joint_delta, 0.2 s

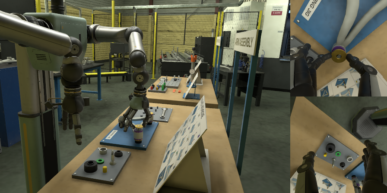R joints 117 74 -133 128 -73 -4 5, 374 -371 149, -1 0 -100, -71 71 1, 126, tips 0 -75 145, 23 74 147, 0 74 147, -23 74 147. L joints 92 -8 -116 68 -66 13 33, 532 -81 95, -2 0 -100, 71 70 -1, 36, tips 0 28 144, 23 -78 144, 0 -25 146, -23 -78 145. Torso joints 855. Base. Camera 857 -1073 499, -28 93 -24, 96 29 3

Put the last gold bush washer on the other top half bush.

Ri500500500m500500500r500500500 L489497494492506495497486t500492498i500500500m500511497r500500500 B500500500
